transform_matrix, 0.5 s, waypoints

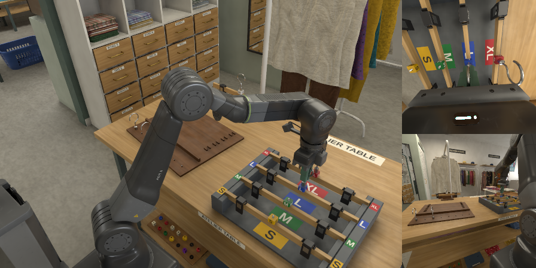R 545 -333 135, 0 0 -100, 100 -8 0, 3. Base. Camera -177 -564 834, 59 54 -59, 65 -76 -5
matrix: 0.084 0.996 0.002 0.545 0.996 -0.084 -0.001 -0.333 0.000 0.002 -1.000 0.135; gripper: 0.003
base: 0.000 0.000 0.000

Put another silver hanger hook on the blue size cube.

matrix: 0.899 0.437 0.003 0.546 0.437 -0.899 0.002 -0.333 0.003 -0.001 -1.000 0.132; gripper: 0.000
